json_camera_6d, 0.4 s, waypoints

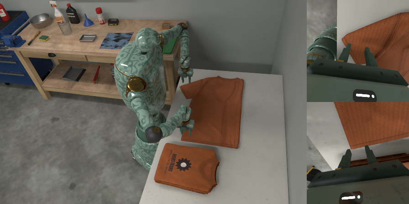R 215 205 1748, 13 69 71, 95 11 -29, 42. L 262 -164 2099, 15 69 71, 95 11 -30, 42. Base. Camera 1486, -14 -69 -71
{"right": {"position": [0.215, 0.205, 1.748], "rotation": [0.275, -0.718, 0.639, 0.952, 0.111, -0.285], "gripper": 0.042}, "left": {"position": [0.262, -0.164, 2.099], "rotation": [0.286, -0.717, 0.635, 0.947, 0.108, -0.304], "gripper": 0.042}, "base": [0.000, 0.000, 0.000]}

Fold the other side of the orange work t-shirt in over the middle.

{"right": {"position": [0.213, 0.234, 1.778], "rotation": [0.275, -0.719, 0.638, 0.952, 0.109, -0.288], "gripper": 0.042}, "left": {"position": [0.237, -0.133, 2.127], "rotation": [0.287, -0.716, 0.636, 0.946, 0.110, -0.303], "gripper": 0.042}, "base": [0.000, 0.000, 0.000]}
